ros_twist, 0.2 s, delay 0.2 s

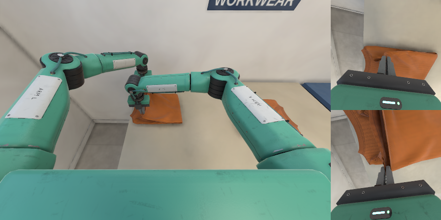R 531 141 117, 0 -1 -100, 2 -100 1, 3. L 759 146 119, 0 -1 -100, 0 -100 1, 3. Base. Head 0 53. Camera 132 1 661, 60 0 -80, 0 -100 0

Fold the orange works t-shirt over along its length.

right_twist: {linear: {x: -0.006, y: 0.055, z: 0.000}, angular: {x: 0.00, y: 0.00, z: 0.00}}
right_gripper: {position: 0.001}
left_twist: {linear: {x: -0.002, y: 0.063, z: -0.003}, angular: {x: -0.01, y: 0.00, z: 0.00}}
left_gripper: {position: 0.002}
cmd_vel: {linear: {x: 0.000, y: 0.000}, angular: {z: 0.00}}
head: {pan: 0.00, tilt: 0.00}
